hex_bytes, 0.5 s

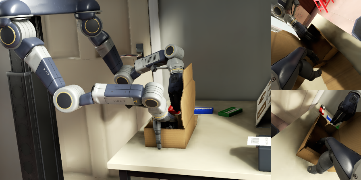R 68 481 1282, 1 100 1, 36 -2 93, 73, tips 15 3 124, 24 91 125, 6 90 126, -10 40 67, -21 39 59. L 158 409 1486, 25 97 6, 31 -14 94, 31, tips 15 -24 124, 24 -70 126, 6 -70 125, -10 -40 66, -22 -39 60. Base. Camera 498, -2 21 98, 100 7 0

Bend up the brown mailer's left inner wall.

8057FA8098008008003478008008008008008008068127F47F37F77F3800800800882AFF7799D09D15D4AC7800800800800800800800800800800800800800800800800800800
